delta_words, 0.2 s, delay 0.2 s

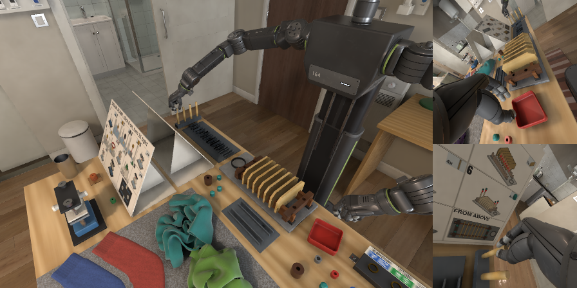R -227 629 1029, 0 100 0, -100 0 -6, 4, tips 12 29 105, 20 43 106, 5 48 105, -8 33 55, -18 33 49. L 369 591 362, -1 100 0, 91 1 -41, 25, tips 13 -21 105, 20 -57 106, 6 -58 105, -9 -34 55, -18 -32 50. Base. Camera 734, -1 65 76, 100 2 0

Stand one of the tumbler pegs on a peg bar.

R right 23 up 41 near 27 ccw 4 tipleft 1 close 4t502513496i500499498m500495498r500500496l501501497 L right 0 tipaway 0 open 1t499500500i500500500m500500500r500500499l500500500 B500500500
